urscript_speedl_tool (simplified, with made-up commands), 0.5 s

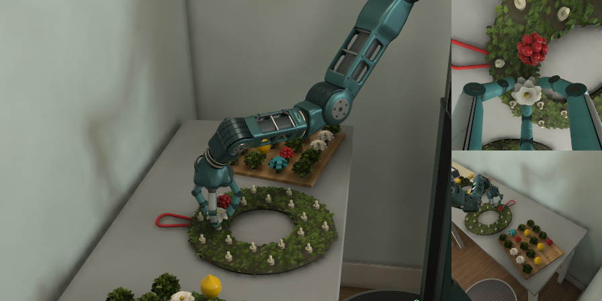R -73 786 1206, 0 100 0, 81 0 -59, 45, tips 0 -31 151, 27 15 152, -27 15 152. Base. Camera 1695, -3 45 89, 100 7 0

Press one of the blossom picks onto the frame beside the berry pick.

speedl(in_tool([0.011, -0.006, -0.042, 0.00, 0.00, 0.00]), a=5)
rq_move(162)
set_thumb([0.000, -0.025, 0.004])
set_index([0.028, 0.017, 0.007])
set_middle([-0.028, 0.016, 0.007])
set_base([0.000, 0.000, 0.000])
